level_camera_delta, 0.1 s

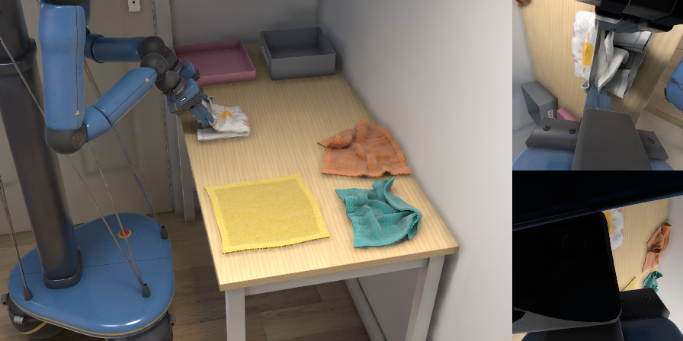R -144 1026 1633, 60 79 10, 78 -61 13, 4. L -162 1027 1741, 60 80 10, -78 61 -13, 5. Base. Camera 1093, 0 60 80, 100 0 0

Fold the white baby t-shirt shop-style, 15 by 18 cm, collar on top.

R489513498501500496502 L490512499500501496501 B500500500
